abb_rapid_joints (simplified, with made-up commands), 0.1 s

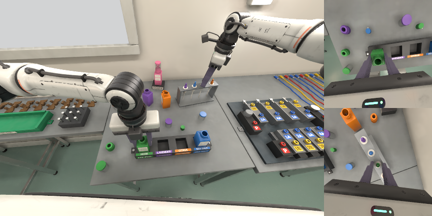R joints 102 22 -110 49 -66 80 -44, 634 -200 125, 5 13 -99, 93 -38 0, 32. L joints 90 31 -92 127 89 -88 -76, 313 83 77, 0 0 -100, 13 -99 0, 43. Torso joints 371. Base. Camera 147 3 485, 64 3 -77, 4 -100 0
T_ROB_R: MoveAbsJ [101.8,22.0,-110.5,49.1,-65.6,79.5,-44.2], v10, fine, tool0;
T_ROB_R: g_MoveTo 31.6;
T_ROB_L: MoveAbsJ [89.9,31.0,-92.1,127.2,88.6,-88.4,-76.1], v10, fine, tool0;
T_ROB_L: g_MoveTo 43.2;
Set_torso [370.7];
Set_base [0.0,0.0,0.0];

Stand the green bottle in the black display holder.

T_ROB_R: MoveAbsJ [101.8,22.0,-110.5,49.2,-65.6,79.5,-44.2], v10, fine, tool0;
T_ROB_R: g_MoveTo 8.6;
T_ROB_L: MoveAbsJ [89.9,30.9,-92.2,127.2,88.5,-88.4,-76.0], v10, fine, tool0;
T_ROB_L: g_MoveTo 55.2;
Set_base [-0.1,0.0,0.0];
